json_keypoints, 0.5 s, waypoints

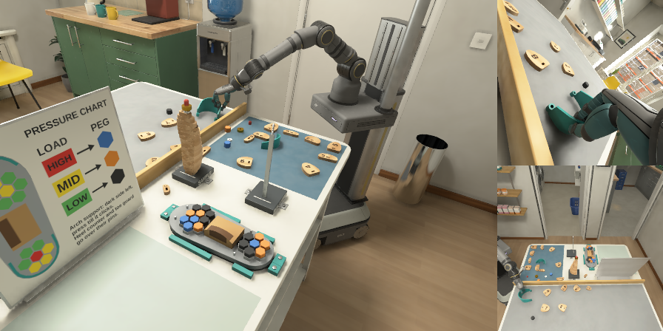R 689 -5 41, 14 -6 -99, 92 -36 15, 0, tips 12 30 104, 17 40 105, 3 44 105. Base. Camera 1031 1139 596, -33 -75 -58, -93 35 7
{"arm": {"points": [671.5, 1.4, 159.5, 679.3, -1.9, 39.4, 697.9, -9.1, 42.5], "thumb": [11.9, 29.6, 104.4], "index": [17.5, 40.3, 104.8], "middle": [3.3, 44.5, 104.6]}, "base": [0.0, 0.0, 0.000]}

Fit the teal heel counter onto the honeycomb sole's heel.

{"arm": {"points": [659.2, 10.4, 226.3, 667.4, 7.9, 106.2, 686.5, 2.9, 109.3], "thumb": [14.2, 44.1, 99.3], "index": [16.4, 34.2, 102.7], "middle": [3.7, 40.5, 102.9]}}
